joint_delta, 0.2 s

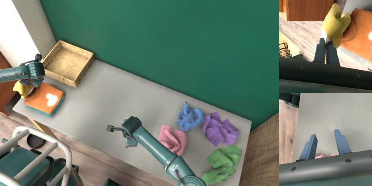R joints 130 49 -120 125 -71 71 -53, 375 -172 893, 8 8 -99, 86 50 12, 40. L joints 137 52 -128 112 88 -111 -135, 412 388 974, 1 65 -76, 0 -76 -65, 5. Torso joints 250. Base. Camera 75 -297 1911, 46 15 -88, 39 -92 5

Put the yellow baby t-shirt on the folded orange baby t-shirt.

R501500501500501501500500 L490473496508520515535499 B500500500
